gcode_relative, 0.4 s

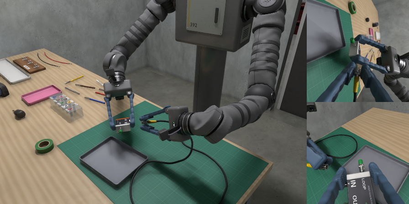R 641 -4 909, 56 63 -54, 73 -68 -5, 49. L 611 75 929, 1 -93 -37, -34 -35 87, 12. Camera 1100 510 1398, -67 -54 -51, -62 79 -3

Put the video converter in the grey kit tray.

T1 G91 G1 X43.4 Y11.2 Z20.0 A12.6 B-6.1 C-7.7 S39.3
T2 G91 G1 X21.7 Y-15.0 Z-15.4 A-7.2 B10.5 C5.6 S0.1
